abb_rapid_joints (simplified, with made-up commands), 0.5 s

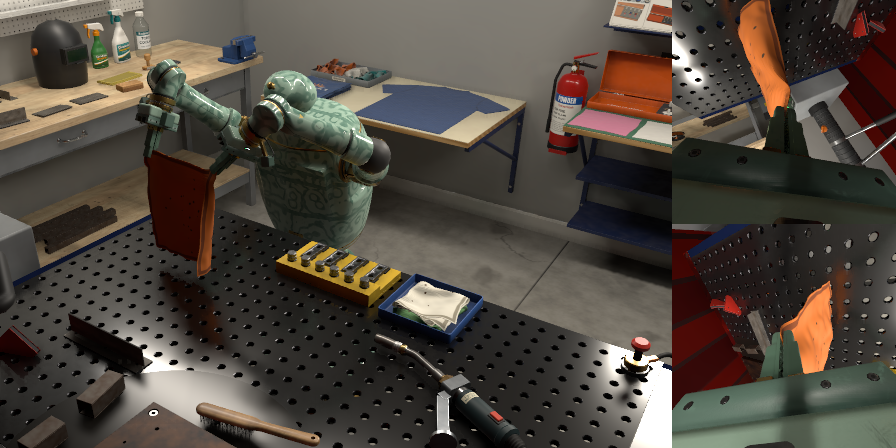R joints 150 26 -100 78 -108 104 -72, 619 -135 320, 50 5 -86, -87 0 -50, 2. L joints 140 35 -89 74 150 -87 140, 620 105 335, 33 -62 -71, 83 -17 53, 3. Torso joints 174. Base. Camera 1786 1235 1026, -74 -49 -47, -56 83 1
T_ROB_R: MoveAbsJ [150.5,25.9,-100.0,78.2,-108.3,104.5,-71.6], v10, fine, tool0;
T_ROB_R: g_MoveTo 1.9;
T_ROB_L: MoveAbsJ [139.7,34.6,-88.9,74.4,149.8,-86.6,140.1], v10, fine, tool0;
T_ROB_L: g_MoveTo 2.5;
Set_torso [173.9];
Set_base [0.0,0.0,0.0];

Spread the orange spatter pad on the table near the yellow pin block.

T_ROB_R: MoveAbsJ [147.8,29.6,-99.9,85.8,-109.7,101.6,-66.4], v80, fine, tool0;
T_ROB_R: g_MoveTo 0.0;
T_ROB_L: MoveAbsJ [136.4,37.6,-89.3,81.3,146.2,-81.5,140.5], v80, fine, tool0;
T_ROB_L: g_MoveTo 0.1;
Set_base [-0.1,-0.3,0.0];
